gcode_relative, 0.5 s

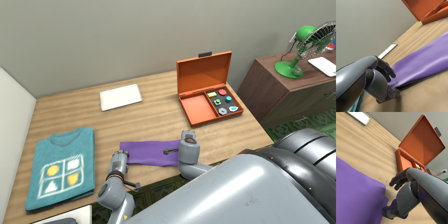R 342 -258 45, -3 -7 -100, 81 -58 1, 57, tips 17 11 124, 27 84 125, 6 84 125, -16 84 121. L 412 37 27, 30 -10 -95, -90 31 -32, 30, tips 17 -24 124, 26 -71 125, 6 -69 125, -15 -70 122. Base. Camera 114 -35 754, 52 -28 -81, -47 -88 0

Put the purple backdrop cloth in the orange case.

T1 G91 G1 X11.0 Y29.5 Z9.8 A1.0 B0.0 C19.9 S50.1
T1 M100 (thumb) 0.0 0.6 0.0
T1 M100 (index) -0.5 -4.8 0.0
T1 M100 (middle) 0.0 -5.6 0.0
T1 M100 (ring) -0.7 -0.9 -1.0
T2 G91 G1 X-17.8 Y20.1 Z41.0 A1.0 B1.6 C-2.0 S40.5
T2 M100 (index) -0.7 1.1 0.4
